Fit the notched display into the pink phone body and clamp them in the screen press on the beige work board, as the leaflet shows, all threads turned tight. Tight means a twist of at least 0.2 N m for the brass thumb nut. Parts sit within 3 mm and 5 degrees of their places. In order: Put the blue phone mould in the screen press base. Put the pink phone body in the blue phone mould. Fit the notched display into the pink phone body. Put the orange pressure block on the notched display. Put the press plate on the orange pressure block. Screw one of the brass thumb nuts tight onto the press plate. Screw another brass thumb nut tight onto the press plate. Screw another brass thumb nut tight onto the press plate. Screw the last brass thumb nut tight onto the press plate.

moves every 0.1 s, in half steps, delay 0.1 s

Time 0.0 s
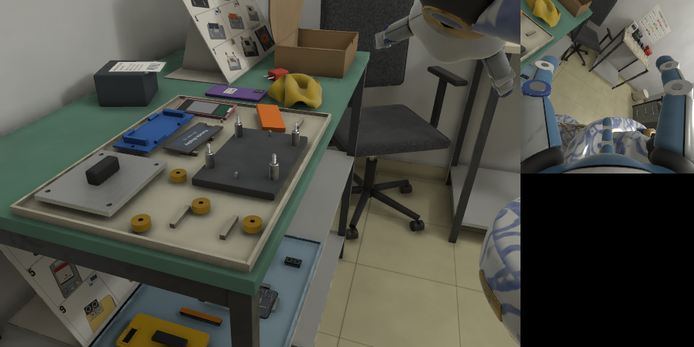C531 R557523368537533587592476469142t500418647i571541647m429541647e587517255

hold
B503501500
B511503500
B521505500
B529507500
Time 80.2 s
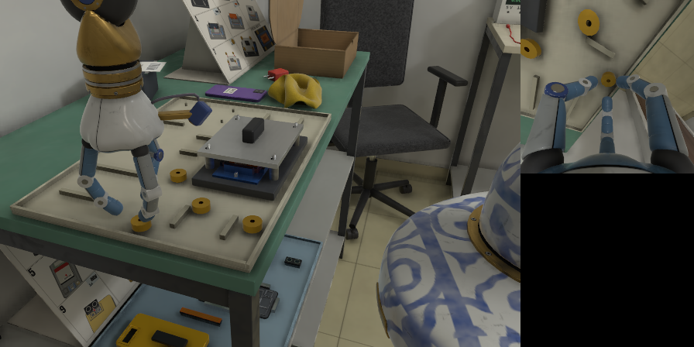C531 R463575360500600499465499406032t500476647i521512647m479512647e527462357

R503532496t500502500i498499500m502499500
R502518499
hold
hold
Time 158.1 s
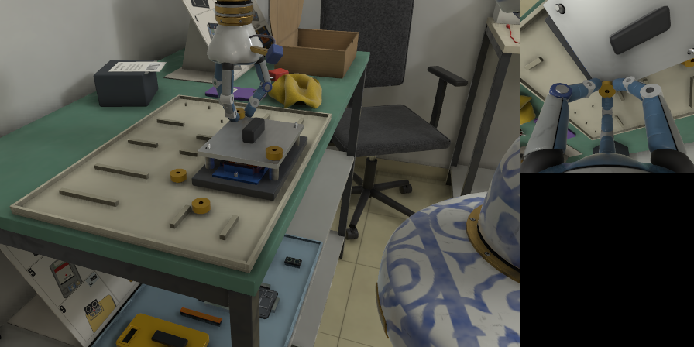C531 R492567422500600500400500499020t500482645i515509645m484509646e522466355

R502498499500612500500
R502498499502612499500
R502498499500612500500t500510495i486491492m515490491
R502498499500612500500e473524480
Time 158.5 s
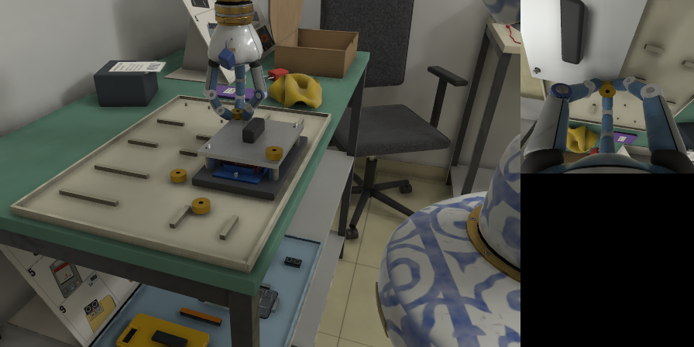C531 R492567422500600500432500574020t500483645i516509645m484510646e516471351

R502498499500612500500
R502498499502610499500
R502498499502610499500
R502498499501612502500e476528482
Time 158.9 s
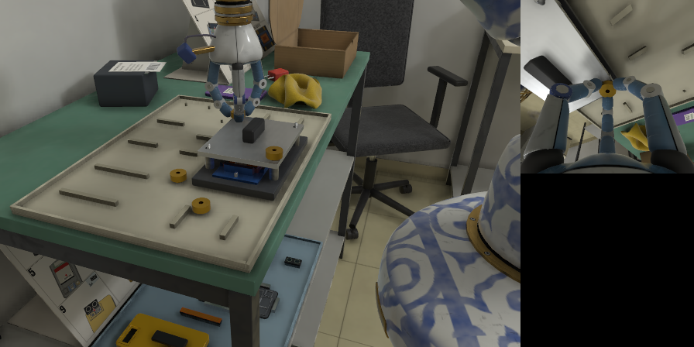C531 R492567422500600500509500600020t500482645i516509645m485510645e510476347

R502496499501612502500
R502496499500612500500
R502498499500612500500t500511495m513490492
R502498499502612499500e478532486
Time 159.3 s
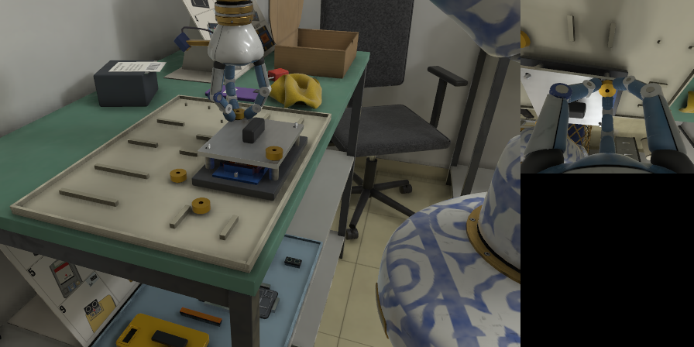C531 R492567422500600500580500559020t500482646i516508645m485509645e506482344

R502496499502612499500
R502496499500612500500
R502496499501612502500e482530491
R500496500501612502500
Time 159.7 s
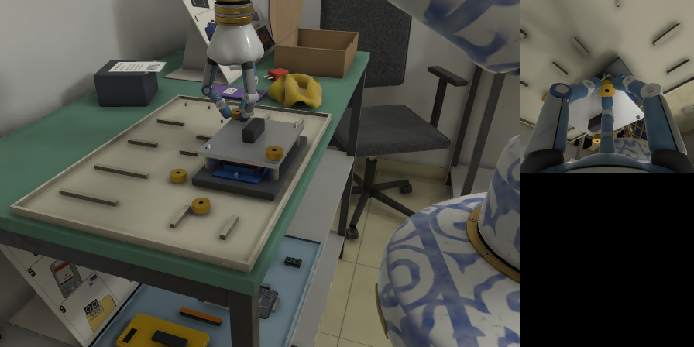C531 R492567422500600500598500480020t500481646i516508645m484508645e502489342

R500496500500612500500t500506497i492497496m507495496
R500496500500612500500t500499500i501500500m501500500
R500496500502586499500m499501500e489524494
R500498500500542500500t500498500i502500500
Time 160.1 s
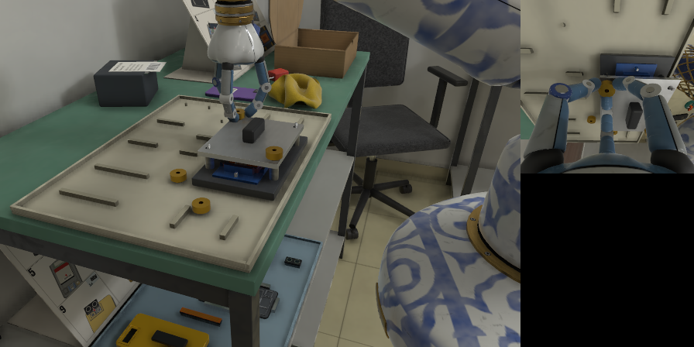C531 R492567422500600500552500415023t500480646i517509646m483510646e499494341

Rt500498500i501501500m498500500
R502500499t500497500i502502500m498500500
Rt500498500
R500500500500474500500m498501500
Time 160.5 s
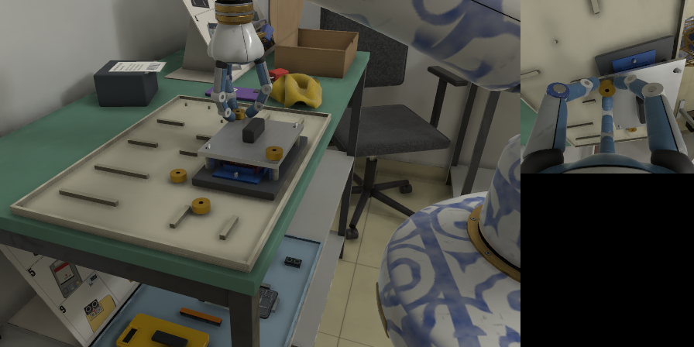C531 R492567421500600500543500410028t500477646i519510646m481510646e499495341

R500498500500432500500t500499500i501501500
R500498500500402500500i501502500m498502500e510478502
R502498499499392498500t500499500
R500498500499390498500t500499500
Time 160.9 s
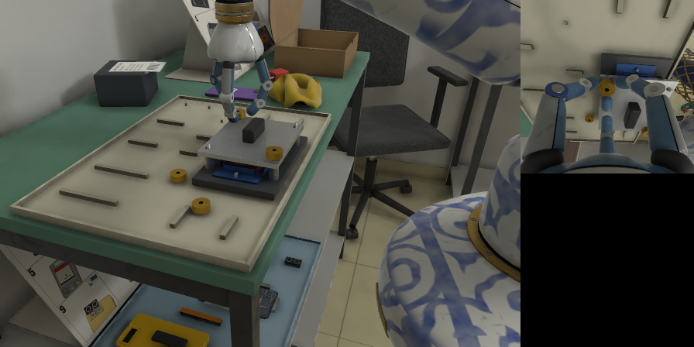C531 R492567421500600500583500444031t500476646i520511646m480512646e501490341

R500500500500390500500i501501501e514474507
R500500500500390500500
R500500500500390500500
R500498500500392500500e518472509
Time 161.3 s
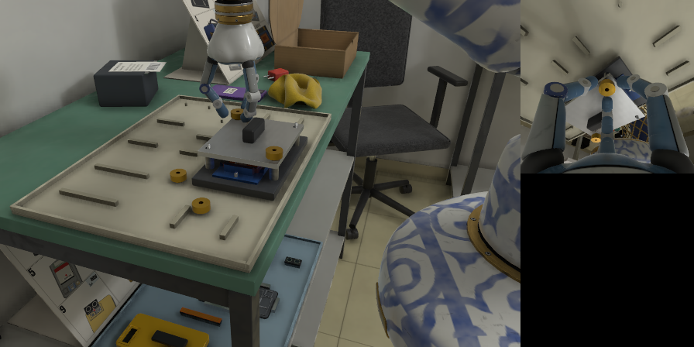C531 R492567421500600500597500524033t500475646i521513647m479512646e505483343

R502498499500392500500
R500500500499390498500
R501500502499390498500e520476515
R500498500498392501500
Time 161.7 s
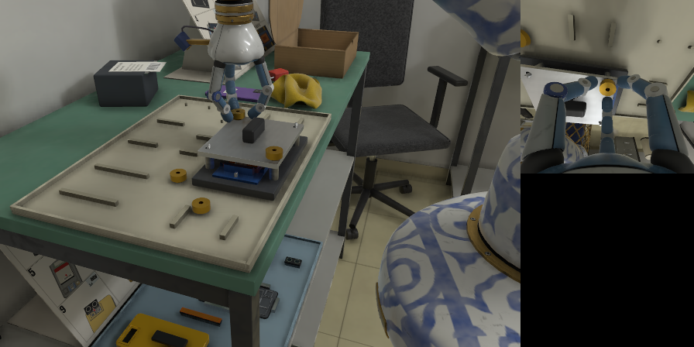C531 R492567422500600500549500587033t500475646i522513647m479512646e509478346

R500498500498392501500
R500498500500390500500e520478515
R500500500499390498500
R499500498499392498500
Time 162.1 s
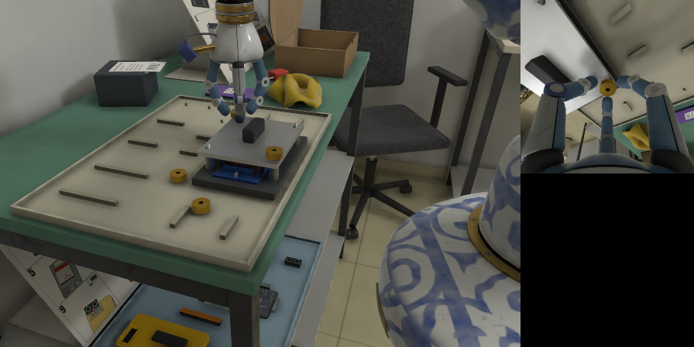C531 R492566422500600500469500595033t500475646i522513647m479512646e514472349

R500500500500392500500
R500498500500392500500e524482518
R500498500499392498500
R500500500499390498500
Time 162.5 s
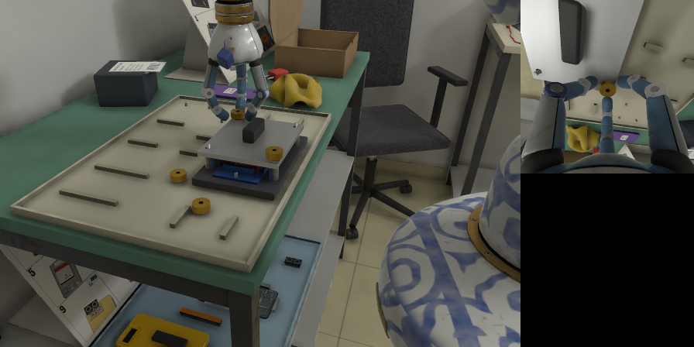C531 R492566422500600501410500543033t500475646i522513647m479512646e520468353

R500500500498390501500
R500498500498392501500t500505501i495497500m504498501e522486519
R500498500500392500500t500510501i490494500m509495501
R500500500499416498500t500511500i489494499m510494500
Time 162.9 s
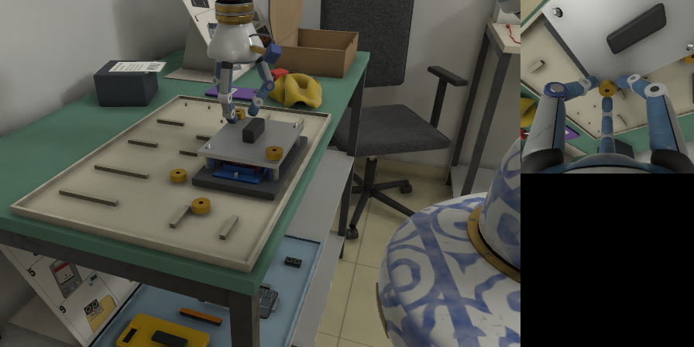C531 R492566422500600500407500463030t500478647i520512647m480512647e525465357

R500500500500460500500t500504498i495497498m505497498
R500502500500514500500t500510493i487491491m515492490
R500502500500564500500t500519488i477485482m525487482
R500500500500592500500t500522487i473484480m528484479
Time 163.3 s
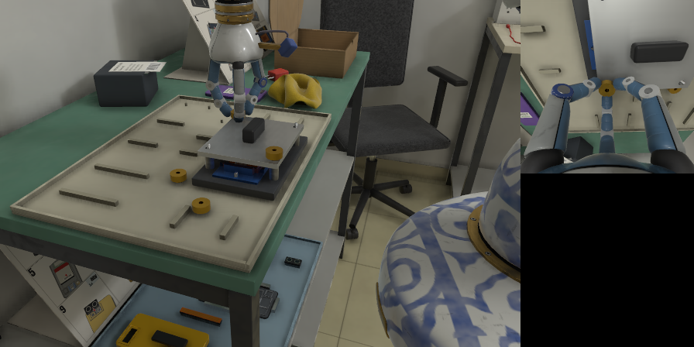C531 R492567422500600500414500450020t500482646i515509646m484510646e525465358

R500498500500602500500t500519490i476487484m524485484e474514477
R500498500502604499500t500521489i474486482m526484482
R500498500502602499500
R502498499501602502500
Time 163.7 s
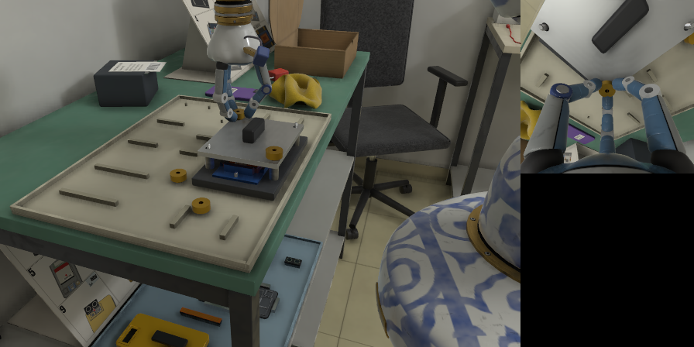C531 R492567422500600500403500523019t500482646i515508646m485509646e519468353

R502498499501602502500
R502498499500602500500e473522480
R500498500500604500500
R500498500502604499500
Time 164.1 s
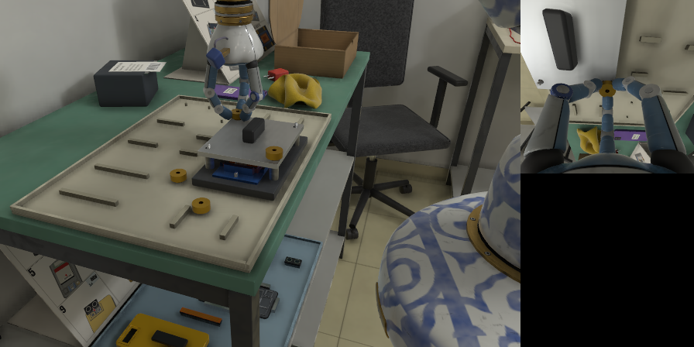C531 R492567422500600500446500584019t500483646i515509646m485510646e514472350

R502498499502602499500
R502498499500602500500
R502498499501602502500e477526484
R502498499501602502500
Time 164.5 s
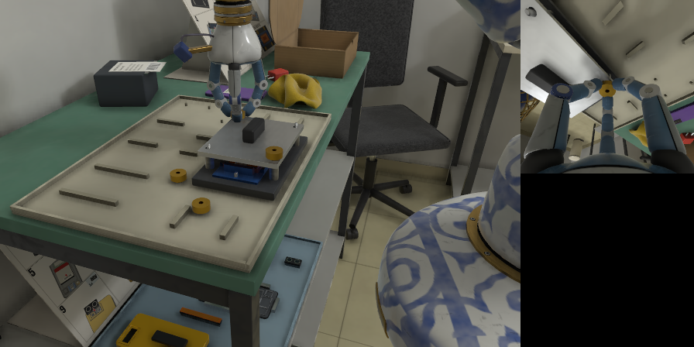C531 R492567422500600500520500598019t500483646i515509646m485510646e509477346

R502498499502602499500
R502498499500604500500i473486481m525483481
R502498499500604500500e479528488
R502498499500598500500
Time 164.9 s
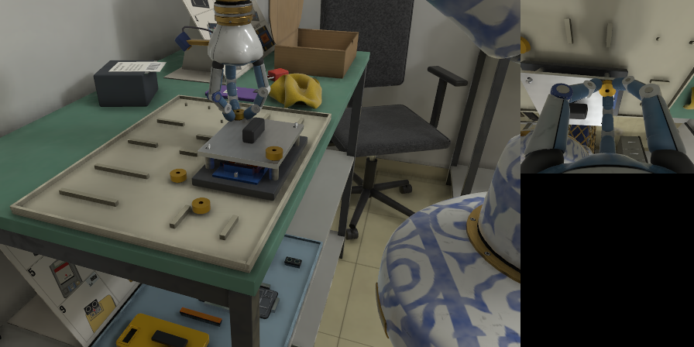C531 R492567422500600500583500556019t500483646i515508646m485510646e505483344

R500498500502588499500
R502496499502582499500t500518491i474489484m521483485
R502496499500580500500t500519489i472491483m522480483e488524492
R502496499501580502500t500517491i473495486m517479486
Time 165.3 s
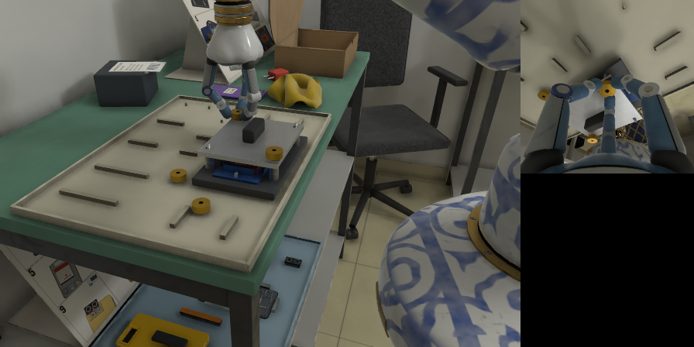C531 R492567422500600500600500494019t500483646i517504645m488513645e502488342

R500496500500580500500t500520489i470495483m519477483
R502498499500580500500i469494482m520475482
R500498500500582500500i468495481e489522494
R499498498500564500500i469496482m519474482
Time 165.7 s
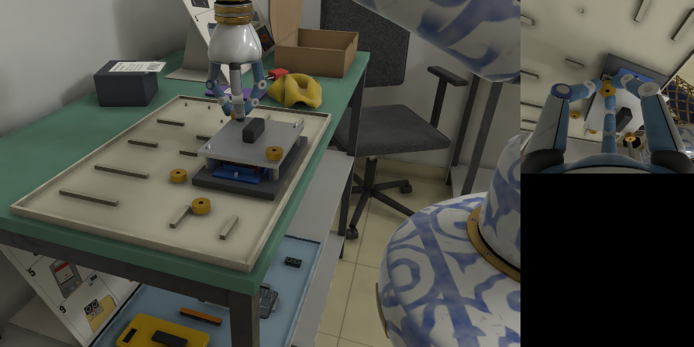C531 R492567422500600500579500439018t500483646i515503645m488514645e500492341

R496498497500530500500t500521488i470500483m518472481
Ri470501483m516469481
Ri470502484m516468481
hold
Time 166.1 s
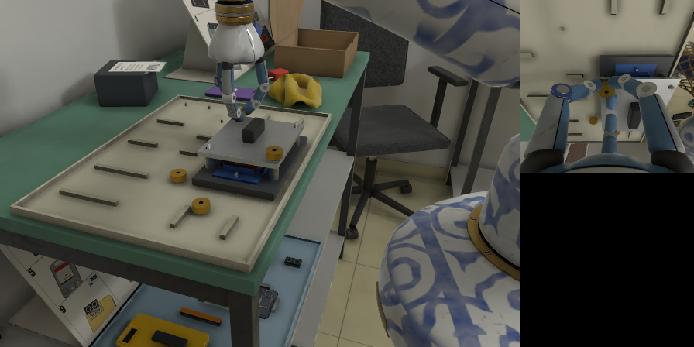C531 R492567422500600500564500423018t500483645i515501645m489515645e499493341

R498496496t500511495i484501493m512484491
Rt500501500i500499500m501500500
Rt500499500i501500500m499500500
Rt500499500i500501500m498500500
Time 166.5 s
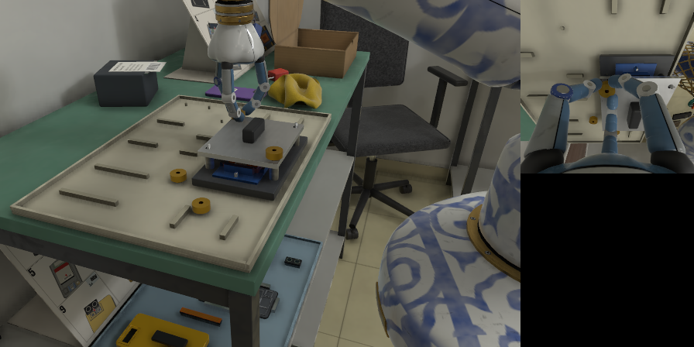C531 R492567422500600500564500423022t500481646i518500646m489517646e499493341

Rt500498499i500502499m497500500
Rt500498499i500503499m497501500
Rt500495500i504507500m494499501
Ri504510501m493498501
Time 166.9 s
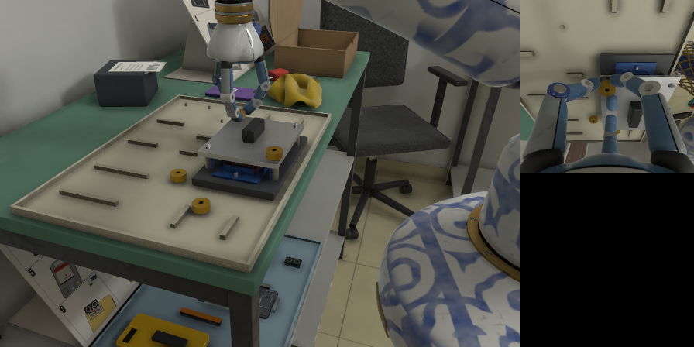C531 R492567422500600500564500423027t500478645i520503645m486517646e499493341

Rt500497501i504511501m494497501
Ri501506501m496497501
R500500500500480500500
R500498500500442500500m498499500
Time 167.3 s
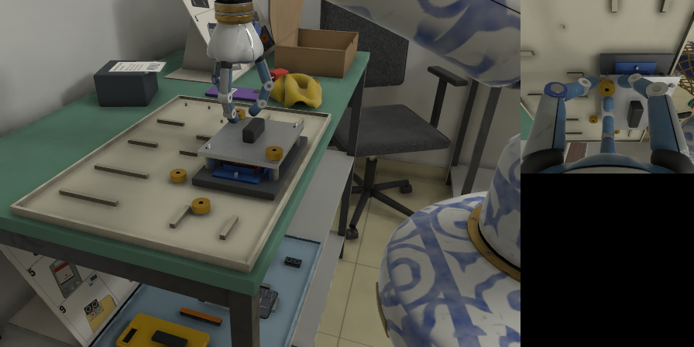C531 R492567422500600500569500427034t500475646i523513646m479513647e500492341

R500498500500416500500e510482502
R500498500500408500500
R500500500500408500500t500505500i496498500m506496500
R501498502500408500500t500511500i491495500m510494500e511476506
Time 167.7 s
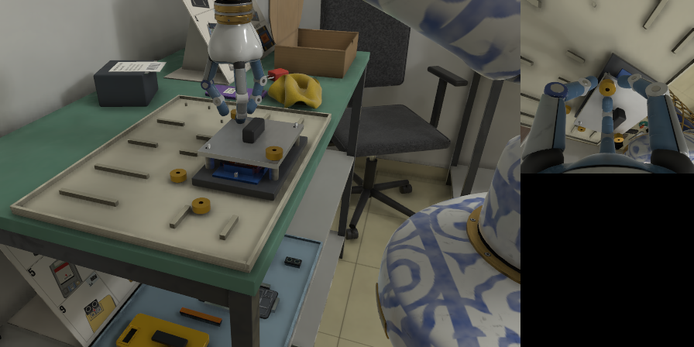C531 R492567422500600500599500485033t500476646i522513646m479512647e502488342

R500500500500428500500t500512500i490494500m511494500
R500502500500466500500t500502500i491495500m505497500
R502502499500498500500t500507496i492495495m511493493
R502502499500516500500t500516490i482489487m522488485
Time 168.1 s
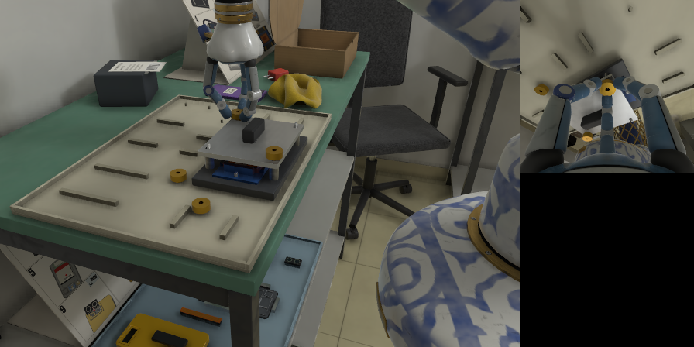C531 R492566422500600500599500516021t500481647i516509648m484508648e503485343

R500502500500524500500t500524486i474485480m530484478
R500500500500526500500t500521488i477487484m525486482
R500500500500526500500t500515492i482491489m519487487
R501500502500526500500t500517491i478491487m521485485
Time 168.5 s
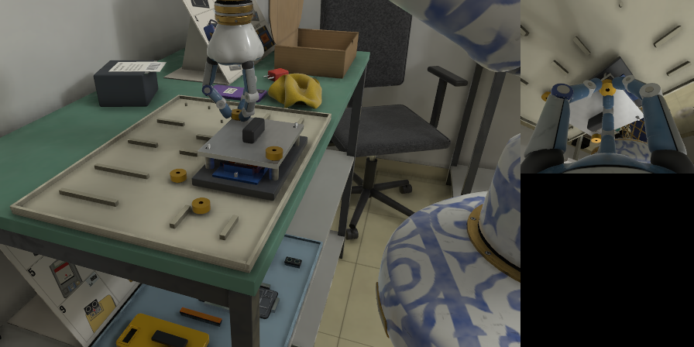C531 R492567421500600500600500498019t500483646i517507646m487511646e503487342

R501498502500526500500t500519489i474490484m522482483
R501498502500526500500t500522488i471489482m524480481
R501498502500526500500i471490482m523479481
R501498502500526500500i470491482e494514496
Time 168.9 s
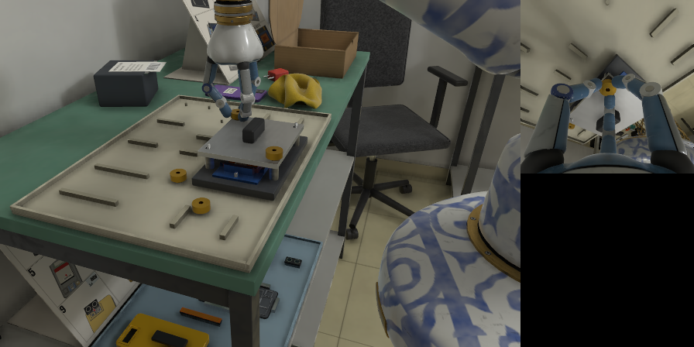C531 R492567421500600500598500480019t500483646i518505646m488512646e502488342

R501498502500528500500i470493482m522477481
R500498500502526499500i471494483m522475481
R502498499500526500500
R502498499500526500500i470497483m520473480
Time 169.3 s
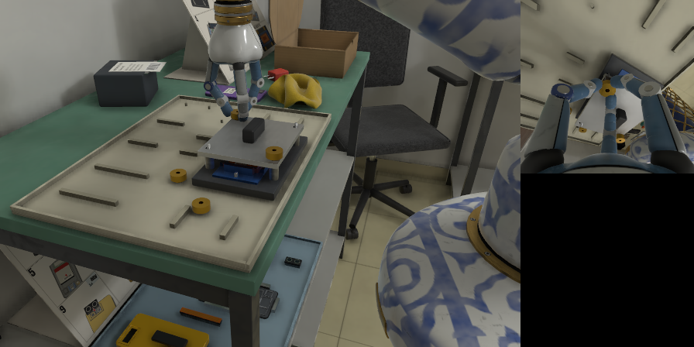C531 R492567422500600500592500462019t500483646i518504645m489514646e501490342

R500498500500526500500
R500498500500526500500i469497483m519471480
R501498502500526500500
R500498500500528500500
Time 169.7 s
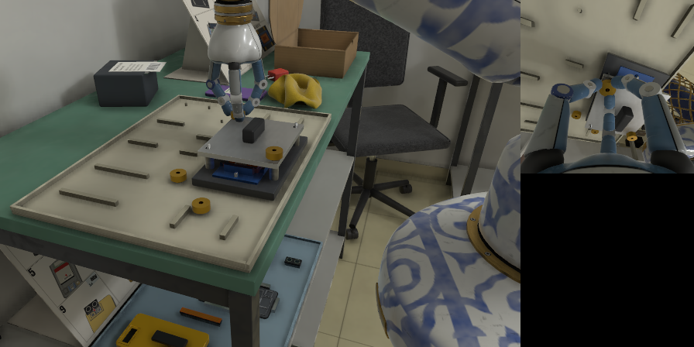C531 R492567422500600500584500445019t500483646i517506645m487511646e501491342

R500498500502528499500i469497483
R500498500502526499500
R500498500500526500500
R501498502500528500500t501522488i469498483m520473480
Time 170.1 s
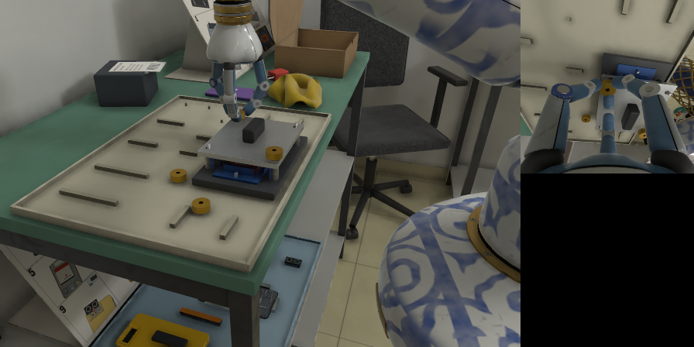C531 R492567421500600500572500430019t500483646i517506646m487511646e500492341

R503498501500522500500
hold
Rt501522487i469498482m520472479
hold
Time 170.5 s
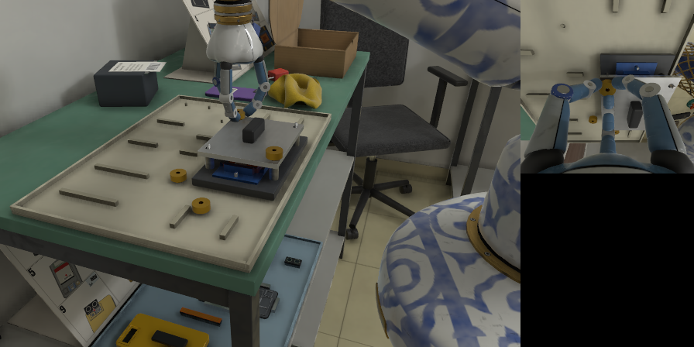C531 R492567422500600500565500424019t500483646i516507646m487510646e500492341

hold
Rt500512494i484497492m512485491
R500498500t500501500i500499500m501500500
Rt500499500i501499500m500501500
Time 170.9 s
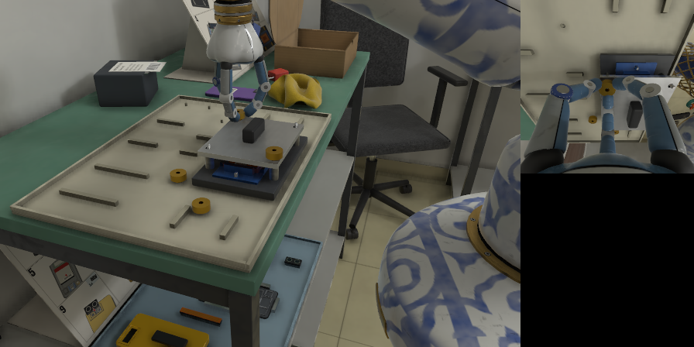C531 R492567421500600500565500424020t500482646i517508646m486511646e500492341

Rt500499500i501500500m499501500
Rt500498499i501501499m498500499
Rt500498499i502502499m498500499
Rt500493500i506505500m492502500
Ri505505501m492502500
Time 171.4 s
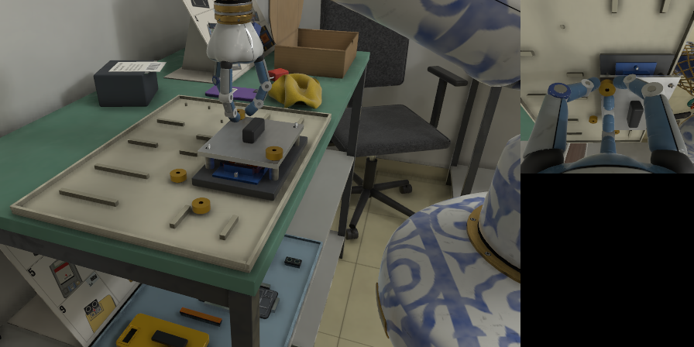C531 R492567422500600500565500424026t500479646i519509645m484512646e500492341

Ri503504501m494501500
hold
Rm499500500
R500498500
hold
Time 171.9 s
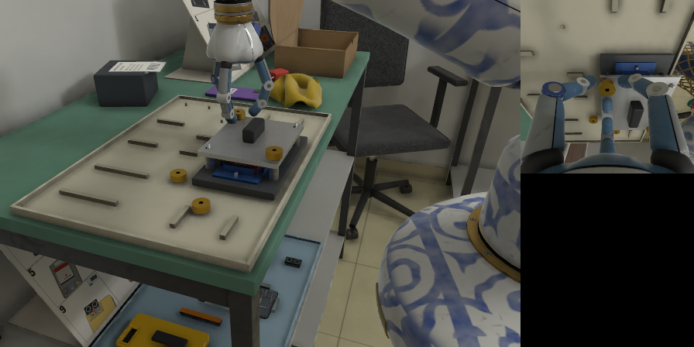C531 R492567422500600500565500424038t500473646i523513646m477514646e500492341

R500496500
Re497504499
hold
hold
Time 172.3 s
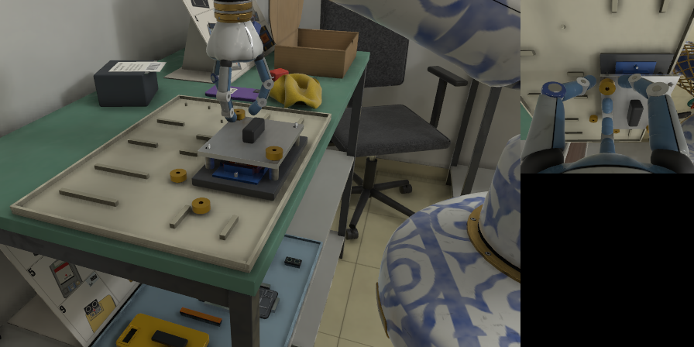C531 R492566421500600500565500424038t500473646i523513646m477514646e500493341

hold
R502478499
R501458497500492500500
R497456488500458500500
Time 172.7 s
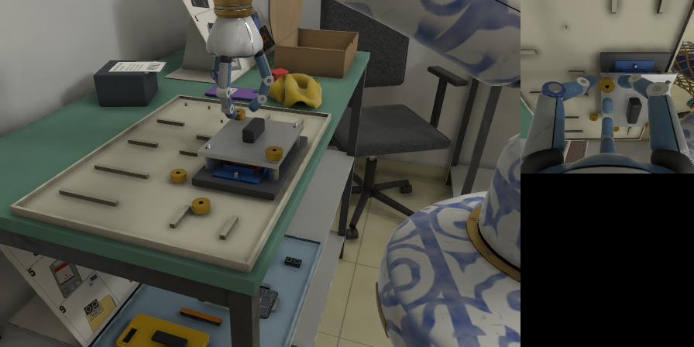C531 R492562421500600500566500425038t500473646i523513646m477514646e501490340

R494466477500422500500e517464479
R493480470498400501500e518466476
R494494468497392499500e519464478
R494502468499388498500e521464479
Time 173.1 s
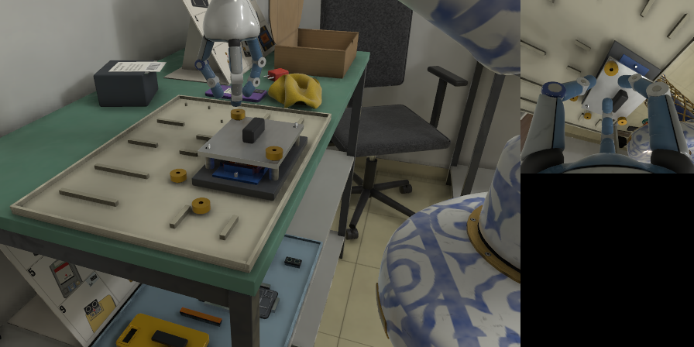C531 R491557415500600500599500484038t500473646i523513646m477514646e504483336

R493504466500388500500e524464480
R494502468500388500500e526462484
R492502468499388498500e527462487
R494502468499388498500e529462491
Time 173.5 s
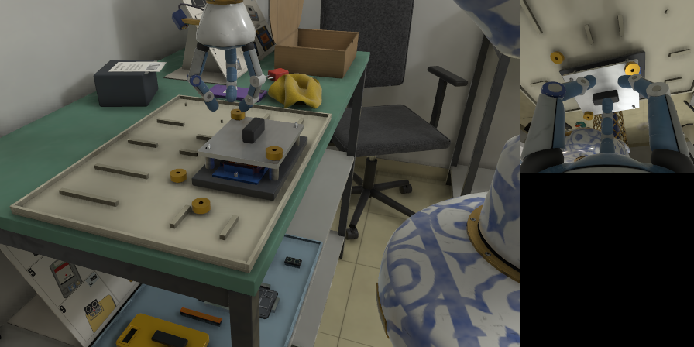C531 R489558408500600500577500563038t500473646i523513646m477514646e510474332

R493502466498388501500e530464493
R494502468498388501500
R492502468500388500500
R492502468500388500500
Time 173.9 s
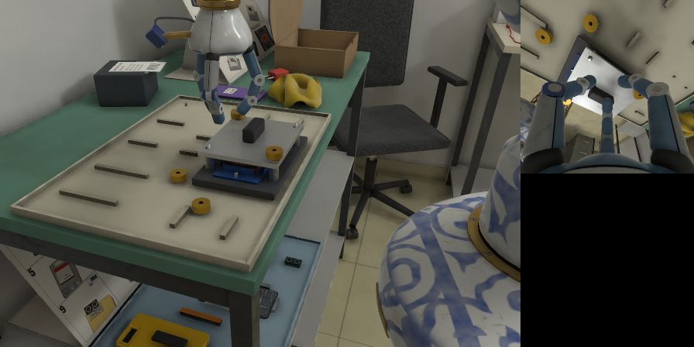C531 R487558401499600500504500600038t500473646i523513646m477514646e517466331

R491502467499388498500e532472503
R494502468499388498500e530474504
R493502466498388501500e531474505
R491500467498388501500
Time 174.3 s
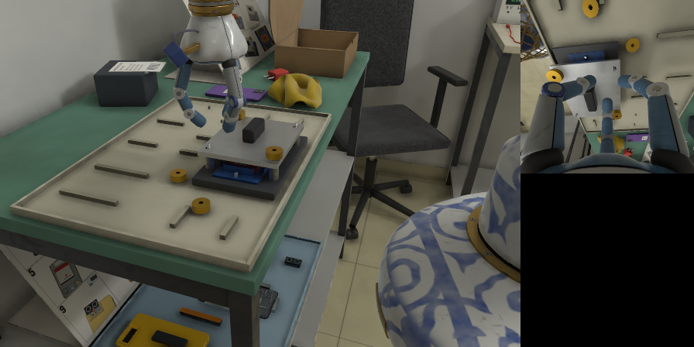C531 R486559394499600500428499569038t500473646i523513646m477514646e524460332

R492502468500388500500
R492502468500390500500
R494502468499390498500
R494502468499388498500e521486508
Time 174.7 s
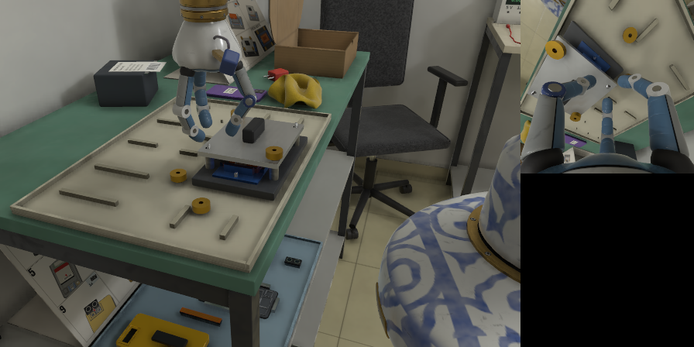C531 R484560387500600500400500492038t500473646i523513646m477514646e531455334

R491502467500388500500e520488506
R491502467498388501500e519488509
R494502468500388500500e518490509
R494502468500388500500e517490508
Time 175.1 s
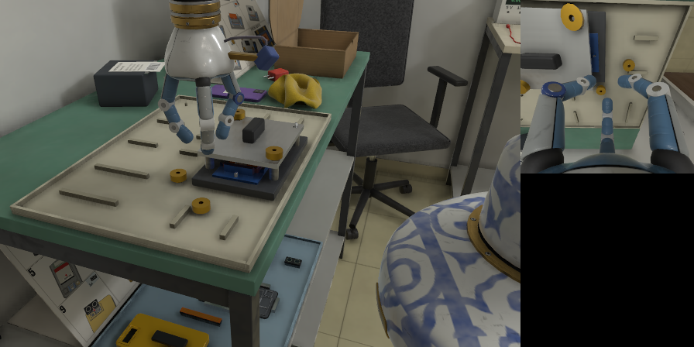C531 R483560380500600500440500420038t500473646i523513646m477514646e535453336

R493502466500388500500e515492508
R492502468500390500500e515494508
R492508468500392500500e511496508
R495528469498400501500e495502509
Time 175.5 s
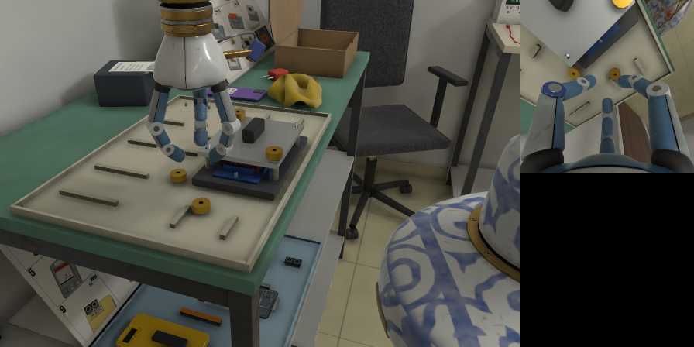C531 R481561373500600500519500402038t500473646i523513646m477514646e538451338

R495546476498416501500
R498552486500450500500
R499544494500482500500
R500526500
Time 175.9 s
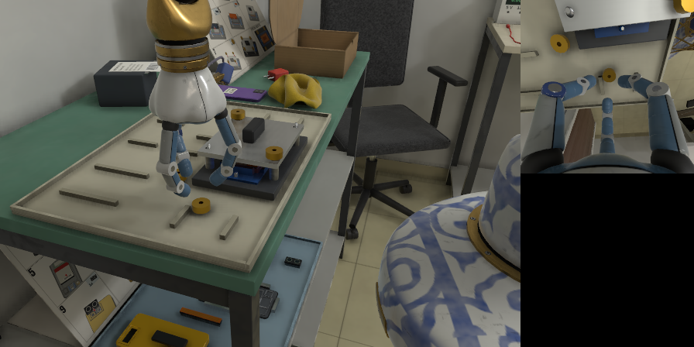C531 R480571369500600499556499417038t500473646i523513646m477514646e533454340

R500508500501500502500
hold
hold
hold
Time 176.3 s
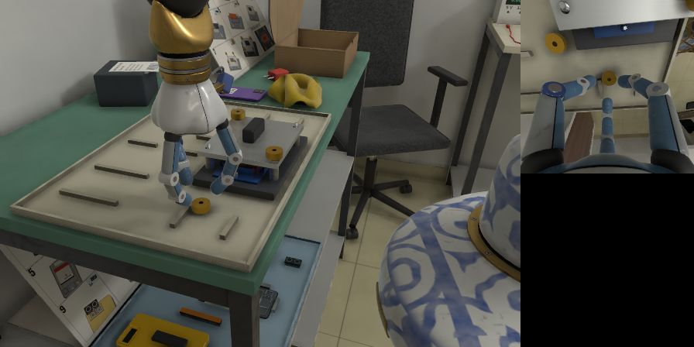C531 R480572369499600500556500417038t500473646i523513646m477514646e533454340

R507514501
R511528499500498500500t500502500i498499500m501499500
R508532498t500505500i497498500m503498500
R504526500i497498500
